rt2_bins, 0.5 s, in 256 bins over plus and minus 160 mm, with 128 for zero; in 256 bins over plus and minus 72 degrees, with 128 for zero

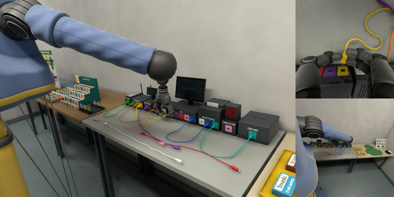R 678 -468 38, 10 9 -99, 18 98 10, 7, tips 0 -17 159, 15 11 158, -15 14 160. Base. Camera -368 -1119 570, 77 56 -31, 57 -82 -9

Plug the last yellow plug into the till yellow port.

0 144 124 127 121 130 138 255 128 128 128 128 128 128 128 128 128 128 128 128
